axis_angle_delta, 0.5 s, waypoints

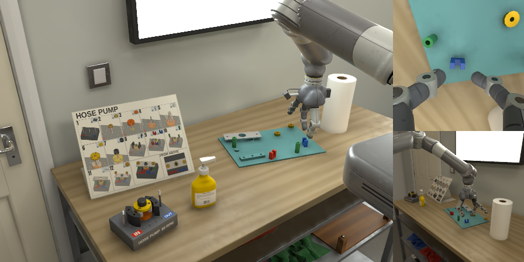R 620 -177 907, -1 -1 -100, 93 -38 0, 38, tips 0 -32 176, 30 125 157, 0 30 178, -30 124 157. Base. Camera -308 716 1535, 80 -38 -46, -44 -90 -1

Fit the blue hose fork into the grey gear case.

position: 0.1 0.2 -0.4; rotation: -0.94 0.32 0.09 7.0; gripper: 3.9; thumb: 0.0 0.1 0.0; index: 0.0 0.0 0.0; middle: 0.0 0.0 0.0; ring: 0.0 0.0 0.0
base: 0.0 0.0 0.0
